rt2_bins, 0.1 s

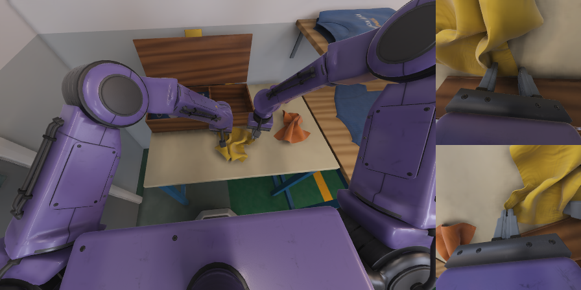R 476 -213 39, 0 0 -100, 26 97 0, 2. L 526 -64 18, 32 -6 -95, 21 98 0, 45. Base. Head -6 60. Camera 116 -7 608, 49 -5 -87, -10 -100 0

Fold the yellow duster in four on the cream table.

0 128 128 128 128 128 128 249 128 127 129 128 128 128 150 128 128 128 128 128
